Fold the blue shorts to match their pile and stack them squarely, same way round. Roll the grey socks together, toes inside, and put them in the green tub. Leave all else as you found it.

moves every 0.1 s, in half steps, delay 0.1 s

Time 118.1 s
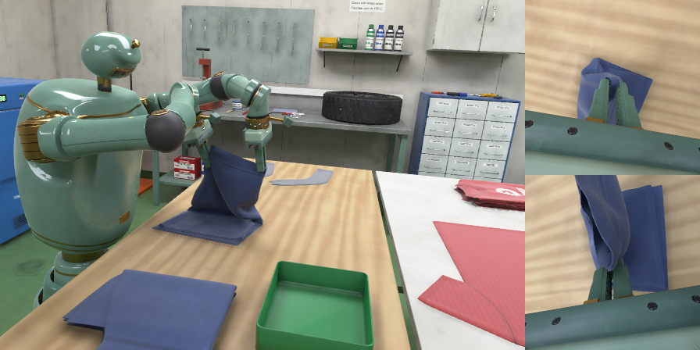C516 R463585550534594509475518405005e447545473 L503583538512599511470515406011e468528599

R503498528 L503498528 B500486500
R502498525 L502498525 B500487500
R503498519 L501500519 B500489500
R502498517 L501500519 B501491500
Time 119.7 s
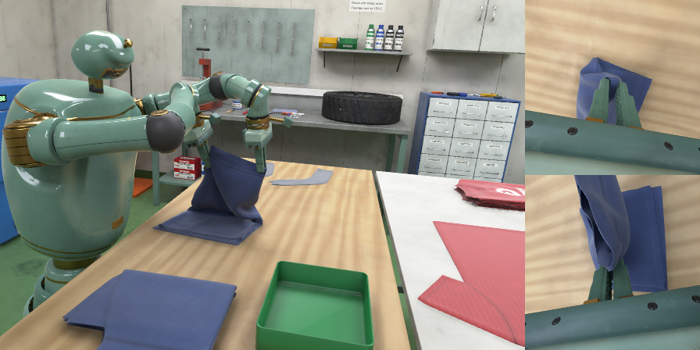C516 R463585550534594510475519405005e447545472 L503583537512599512471515406011e467528598

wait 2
R497502497 L497500497
R495504495502500499500 L496504493502500499500
R492508490505498497500 L493510488505500497500
R490514483507498498500 L490514483507500498500
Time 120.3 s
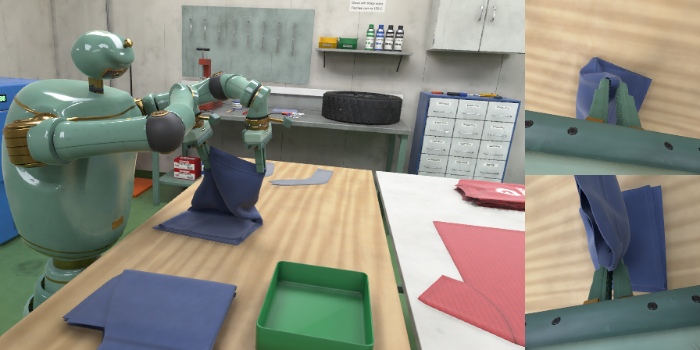C516 R462586549534594510475519405005e447546471 L502584536512598512471516406011e467528597

R487518480509496498500 L490518477509498496500
R485522477509496496500 L488522474511498497500
R483524477512498495500 L486524474511500497500
R485524477511498497500 L486524474509500496500
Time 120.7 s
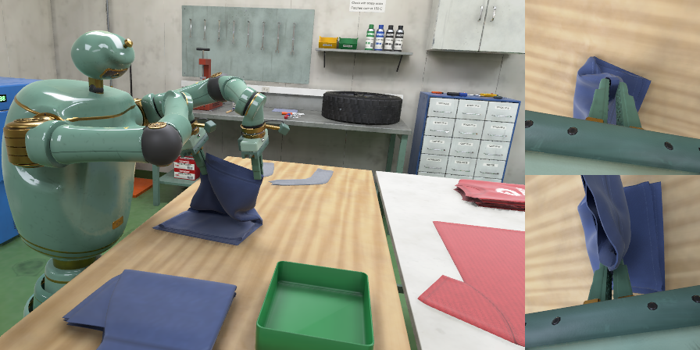C516 R460590545535592517478526406005e446552464 L500588532514597519472523407011e467528589

R485526479511496497500 L488526474510500494500
R485528479509496496500e488554461 L490528477512500495500
R487528478509496496500 L490530477512498495500
R487528480511496497500 L489530478511500497500
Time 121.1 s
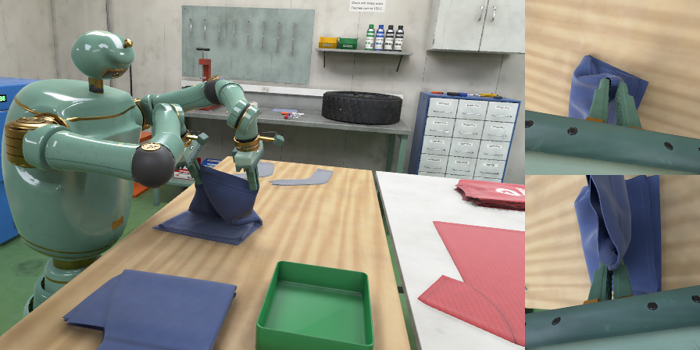C516 R457596540537589526481535408005e444562455 L498594526517595527473531409011e466531580

R488528482511496497500 L489528480509500496500
R488530482512496495500 L491530481509500496500
R488530484512496495500 L491530481509500496500
R490530485509496496500 L491532481509500496500
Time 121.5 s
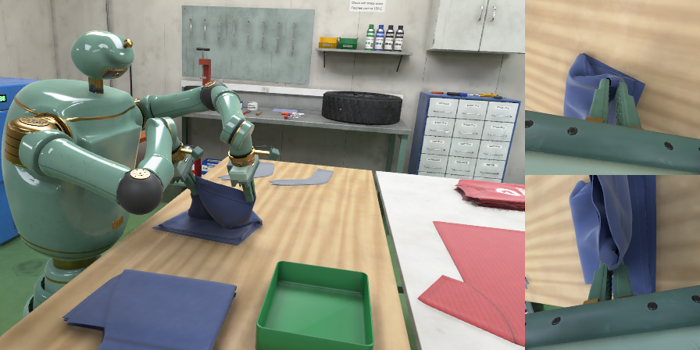C516 R455602536539585535485543411005e439574447 L496601522519592535474539412011e464535570

R490530485509496496500 L492534483509500496500
R490532485511496497500 L492534485509500496500
R490534485511496497500 L492534483509500496500e492540467
R492534485511498497500 L494534484510500494500e492546469
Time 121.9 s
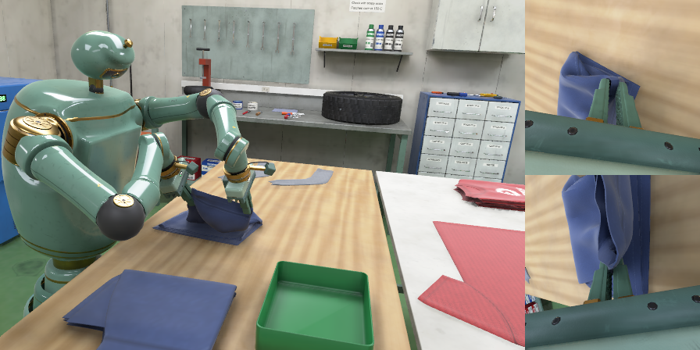C516 R453608533540582542488550414005e431585439 L494608518521589541476546414011e462540562

R491534487511498497500 L493536488509500496500e491546471
R492532490509496496500 L494534490507500496500e492544475
R494530490507496496500 L496532491507500496500e490542477
R494526492507498496500 L496526493507500498500
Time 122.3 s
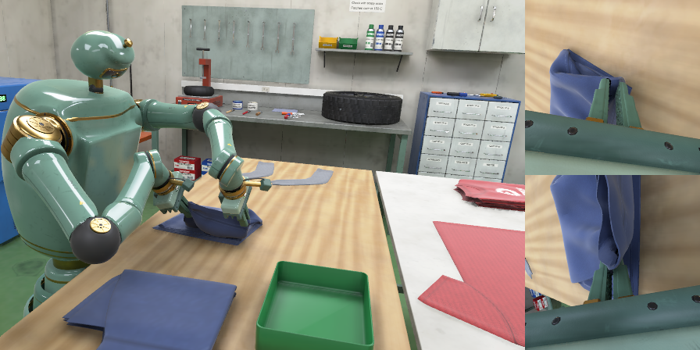C516 R452617530541576550492558419005e420595433 L493616515523584548477553418011e460550556

R495518495507498498500 L495518495505500497500
R497510497 L499510498
R498504499 L500506500
L500502500
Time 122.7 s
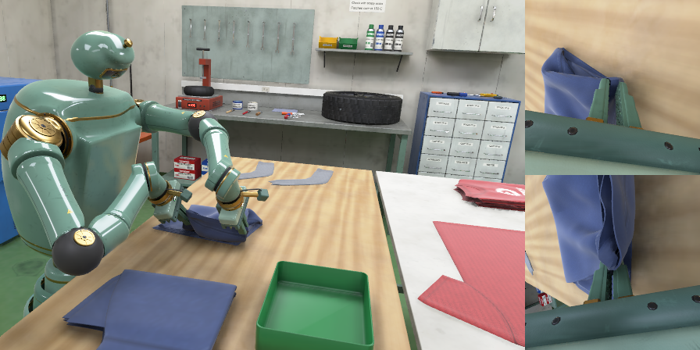C516 R451621528541573554494561421005e414598430 L492621513524582552479556420011e458555552

hold
hold
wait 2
R497502497 L499502496
R494506492 L499506489498500501500
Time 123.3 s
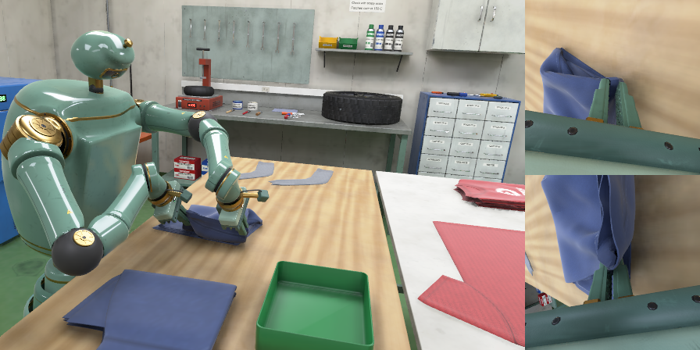C516 R451621528541573554494561421005e414599430 L492621513524582551479556420011e458555552

R493510488 L496510484
R493510488 L496510482496502499500
R493510488 L497510481496502499500
R491510487 L497510481496502501500e491524487
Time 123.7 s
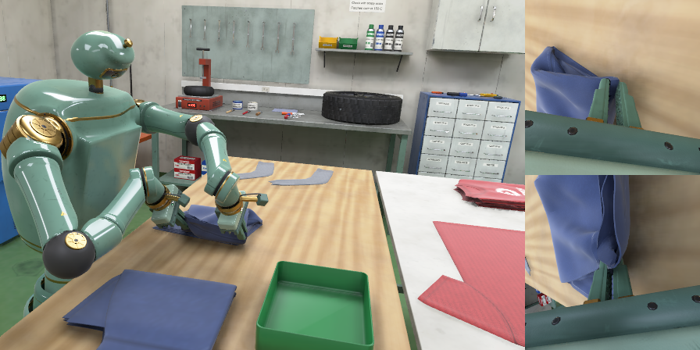C516 R450624526542573554494561421005e411599427 L491624510524584550478554419011e456558549

R493510488 L499510481496502501500e492532492
R494508490 L499508487e493532494
R495504495 L502504494499500498500e497520497
hold
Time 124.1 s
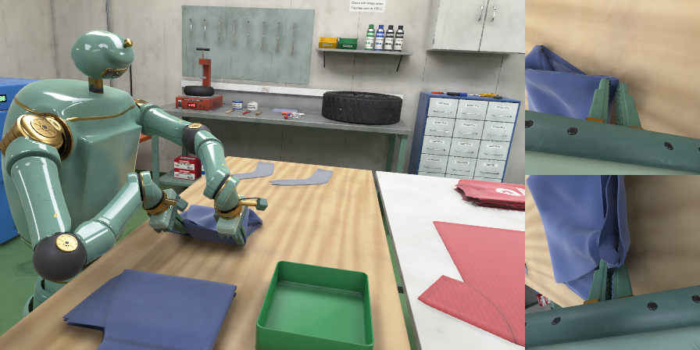C516 R449626523542573554494561421005e407599425 L490626506522585548477552418011e454564547

hold
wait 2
R496498499500500500513 L501496502500500500510
R496496499500500500522 L501496504500500500519
R496496499 L501494504
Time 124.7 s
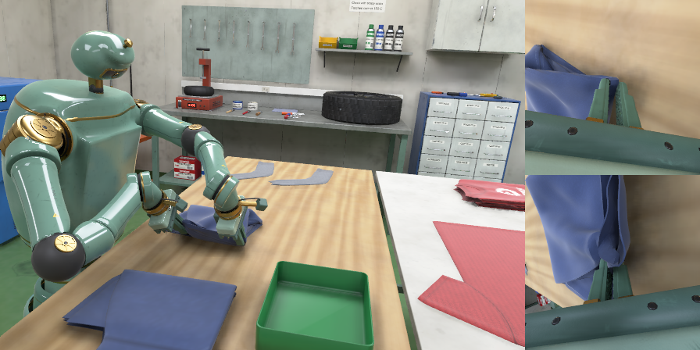C516 R449626523542573554494561421005e407599425 L491626506523585548478552418011e454565547

R499496498500500500509 L499494502500502500510
R499496498 L499494502
R499496498 L499494502
R495494497499500502500 L502490499498500501500
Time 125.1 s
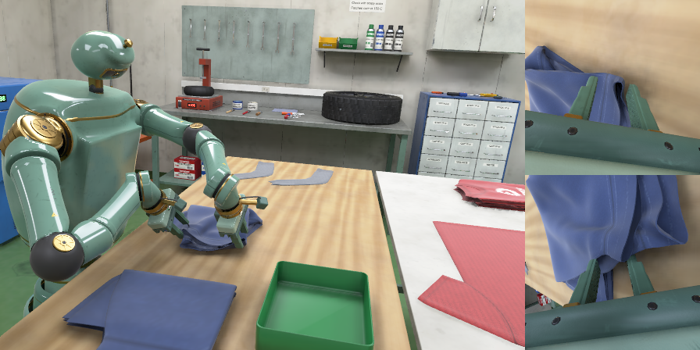C516 R449625522541573554494561421036e407599424 L491625507523585548477552418040e455564548

R489494495498500506504 L504486493496500501503
R481490493499500512500 L506478487491500502500
R475484493498502516504 L509470482489500503500
R475476493497502520500 L512464485486500505500
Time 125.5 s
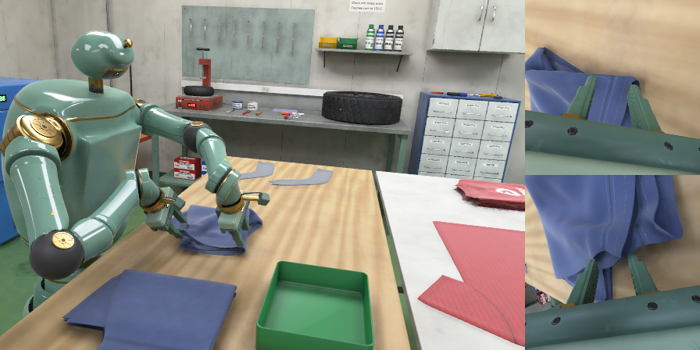C516 R446624521538575554491561421040e407597423 L492622505522587545477549416043e455562548

R478470496494502521500 L511460489486502505504
R486464498491504518500 L511456497488502507500
R493456502487502517504 L511454507489500510500
R497446505483502516500 L510454517491500510500
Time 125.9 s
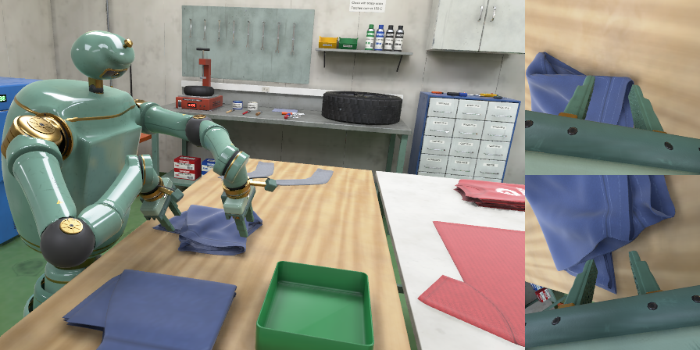C516 R442618520528582549481555419044e414589423 L495613503519591536474540412047e457557550

R500440508482502514500 L508456523491500510503
R501440513480502513500 L507458527491500510500
R500444515480502513505 L505462528491500510503
R500454516478502511500e551422551 L505468528489500510500
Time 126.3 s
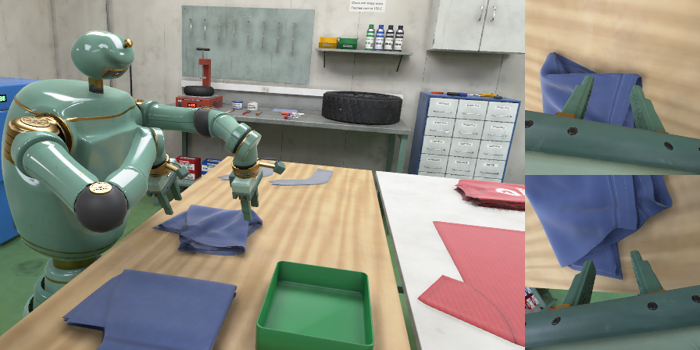C516 R441606521519591537474541412048e429572430 L497604507512595529471531410050e462551558

R503462521479502509500 L505470528484500506500
R505466526479500509500 L502472530482500506500
R507468529478500506505 L502474532482500506505
R508472533478502506500 L502476532482500506500
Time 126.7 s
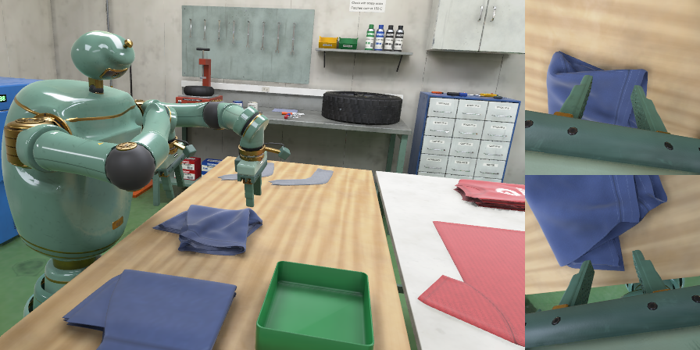C516 R442597526512597521471524407053e439555442 L498597513507598518470520407053e467548571

R511476538480502507500 L503478534483500508500
R511482538481500507500 L501484533484500506500
R510486534484500506500 L500488531486500505500
R506492524489500503500 L500490523491500504500
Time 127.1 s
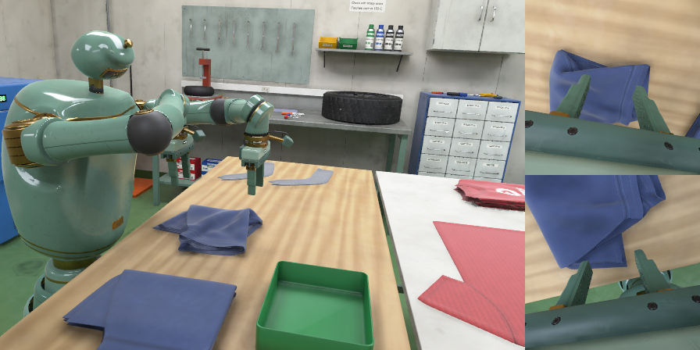C516 R444592533507600505469507405058e444542458 L499593521502600505469506405058e471547585

R504496516494500500503 L501494513495500503503
R500498506496500501500 L499498504
R499498502e502504507 L498498501
hold
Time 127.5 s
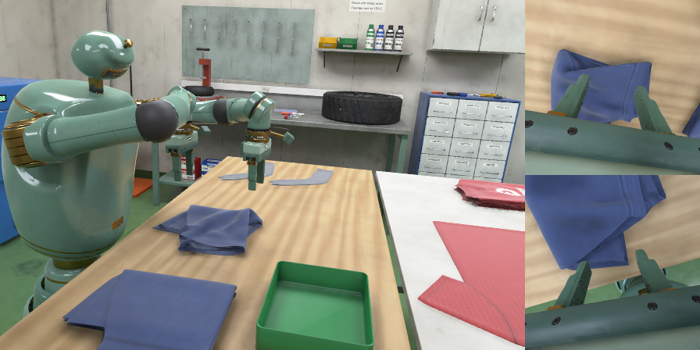C516 R445591537505600499469500405061e444538465 L499591524501600500469501405061e472548590

hold
hold
hold
B500503500
B500512501
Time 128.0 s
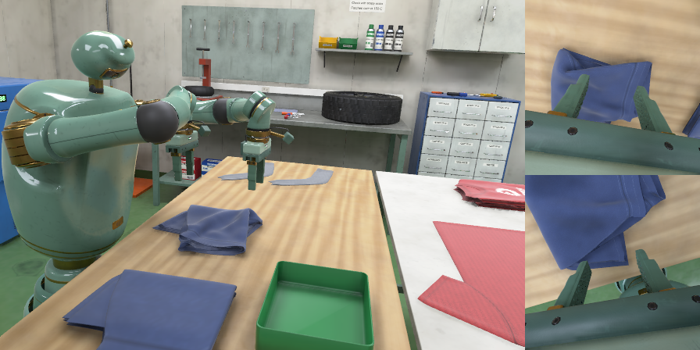C516 R445591537505600498469500405061e445539465 L499591524500600501469501405061e472548590

B499525501
B499536501
B499545502
B499551502
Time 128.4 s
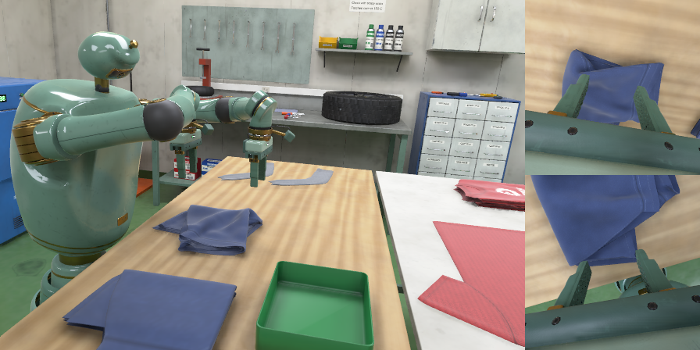C516 R447591547505600498470500405061e447539475 L501591534500600501469501405061e473548601

L499500502 B499552502
B499550503
B499545502
B499536501
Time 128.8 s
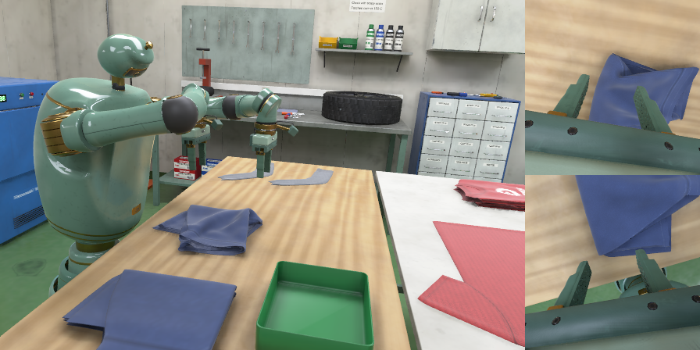C516 R451591570505600498470500405061e451539498 L505591557500600501470501405061e477548623

B500524501
L497498495500500500500 B500511501
hold
hold
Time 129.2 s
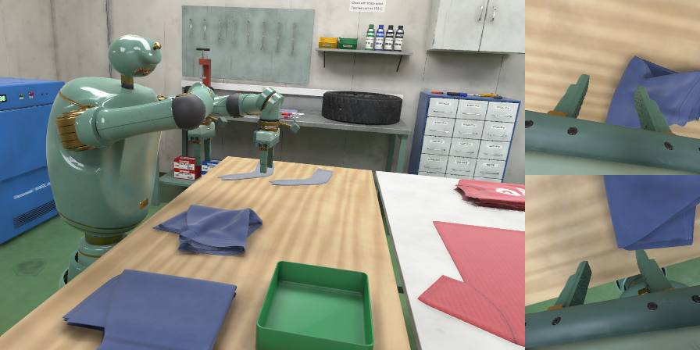C516 R453591581505600498470499404061e453539509 L507591569500600500470500405061e479548635

hold
hold
hold
hold
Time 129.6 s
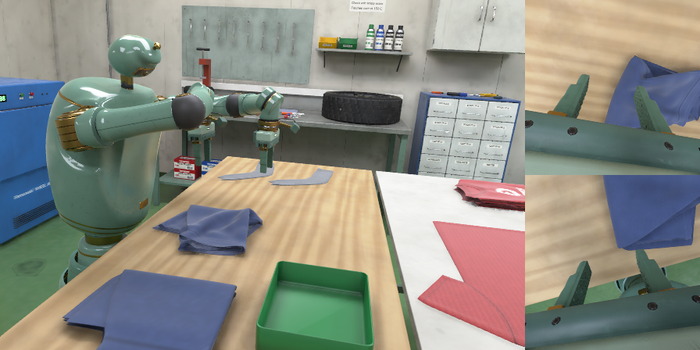C516 R453591581505600498471500404061e453539509 L507591569500600500470500405061e478548635

hold
hold
R498500491 L499500512
R497500481 L499500527
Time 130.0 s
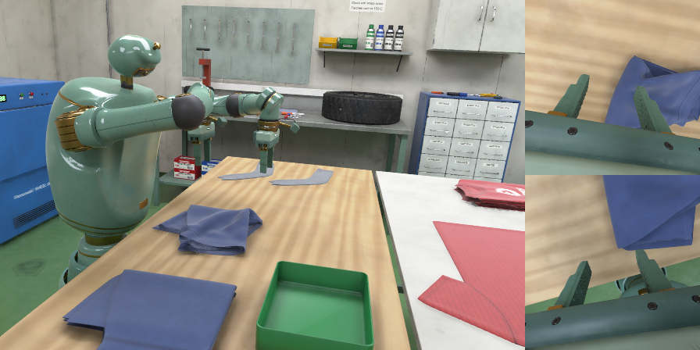C516 R453591581505600498471500404061e453539509 L507591568500600500470500405061e478548635

R497498464 L501500550
R497498449 L502502569498500501503
R494498436e484510436 L504504586
R495500426500502500503 L503504598498502501500
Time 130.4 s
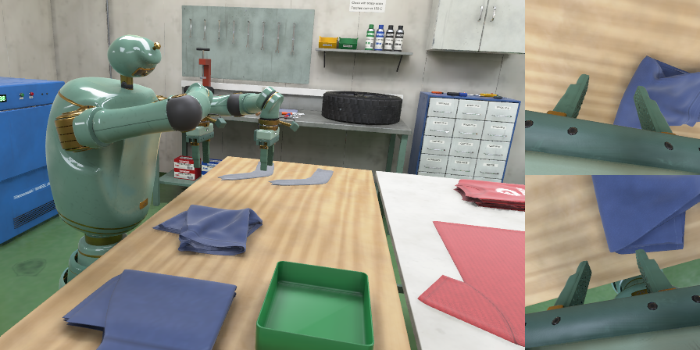C516 R453591573505600499471500404061e452539501 L507592578500600499470499405064e479548645

R498500423 L503504598498502501500
R497498425 L502504592498500501505
R500498432 L500504579e480516567
R504498439498502501500 L498504562499500504500
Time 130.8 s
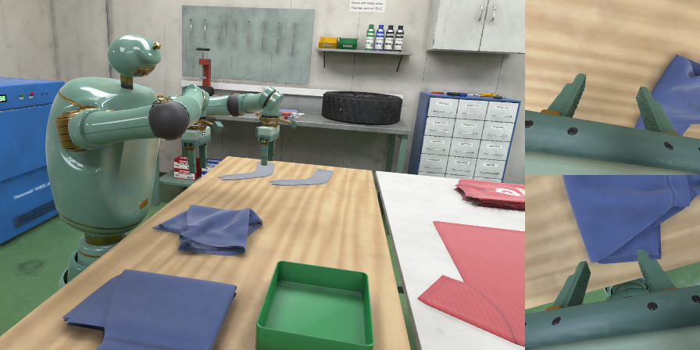C516 R452591557505600499470501405064e446541485 L508593599500600497470497405069e475551665

R513500445497504503500 L495506540497502503500
R526500451495504503503e481512470 L488504522496502501504
R547502455495504505500 L465504507496502501500
R568502454495506505500 L440504499494502500500
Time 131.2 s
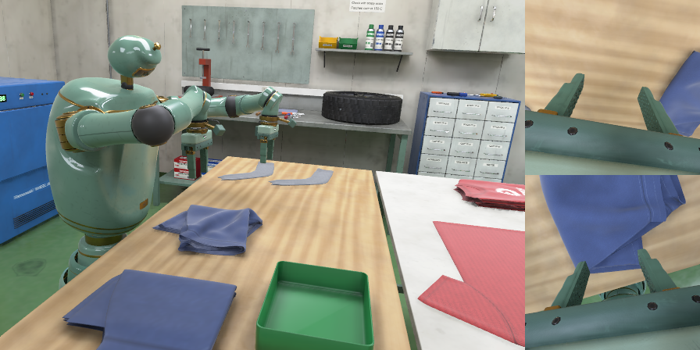C516 R456591545504600498468499405067e440543475 L507594609499600494469494405073e472554674

R580504455495506505500 L414504496494502498500
R585504461495506505503e511516511 L396504495492502498504
R583506468493504504500 L391504491492502500500
R577508475493504502500 L395506490493502502500
